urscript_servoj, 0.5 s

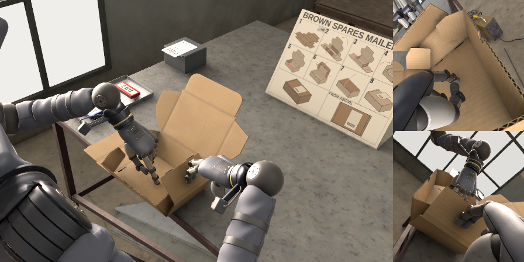R joints 27 35 -13 105 93 -88 -56, 466 -159 805, 6 33 -94, -1 94 33, 70, tips 15 6 124, 23 89 125, 6 93 125, -10 40 66, -21 39 59. L joints 36 33 -44 112 65 -75 -30, 456 64 734, 10 -1 -99, -15 99 -2, 0, tips 32 -78 95, 29 -110 122, 6 -40 64, -10 -37 59, -22 -38 54. Torso joints 547. Base. Camera -80 -682 1565, 56 56 -61, 72 -70 1
servoj([0.4634, 0.6139, -0.2220, 1.8279, 1.6224, -1.5418, -0.9780]) # right
rq_move(68) # right
set_thumb([0.015, 0.006, 0.124]) # right
set_index([0.023, 0.089, 0.125]) # right
set_middle([0.006, 0.093, 0.125]) # right
set_ring([-0.010, 0.040, 0.066]) # right
set_little([-0.021, 0.039, 0.059]) # right
servoj([0.6271, 0.5838, -0.7686, 1.9595, 1.1323, -1.3070, -0.5181]) # left
rq_move(255) # left
set_thumb([0.032, -0.078, 0.095]) # left
set_index([0.029, -0.110, 0.122]) # left
set_middle([0.006, -0.040, 0.064]) # left
set_ring([-0.010, -0.037, 0.059]) # left
set_little([-0.022, -0.038, 0.054]) # left
set_torso([0.547])
set_base([0.000, 0.000, 0.0000])

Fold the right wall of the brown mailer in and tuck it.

servoj([0.4746, 0.5911, -0.2608, 1.8457, 1.5778, -1.5239, -0.9496]) # right
rq_move(152) # right
set_thumb([0.015, 0.021, 0.124]) # right
set_index([0.024, 0.072, 0.125]) # right
set_middle([0.006, 0.074, 0.125]) # right
set_ring([-0.009, 0.040, 0.065]) # right
servoj([0.6357, 0.5734, -0.7911, 1.9487, 1.1044, -1.3258, -0.5076]) # left
set_index([0.029, -0.106, 0.123]) # left
set_base([0.000, 0.000, 0.0001])
